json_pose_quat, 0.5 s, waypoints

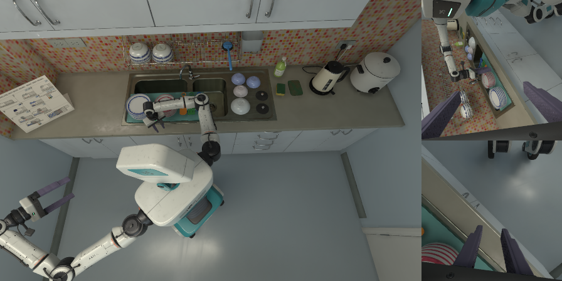R 489 -183 119, 0 0 -100, 12 99 0, 38. L 402 359 399, 8 -86 -50, -4 50 -86, 128. Base. Camera -201 -3 1350, 28 -27 -92, -72 -70 -2
{"right": {"position": [0.489, -0.183, 0.119], "rotation": [0.000, -0.060, -0.998, -0.002], "gripper": 0.038}, "left": {"position": [0.402, 0.359, 0.399], "rotation": [0.022, -0.038, 0.867, -0.497], "gripper": 0.128}, "base": [0.000, 0.000, 0.000]}

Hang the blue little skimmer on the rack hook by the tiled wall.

{"right": {"position": [0.489, -0.182, 0.119], "rotation": [0.001, -0.060, -0.998, 0.000]}, "left": {"position": [0.402, 0.361, 0.398], "rotation": [0.022, -0.039, 0.866, -0.498]}, "base": [-0.061, 0.004, -0.128]}
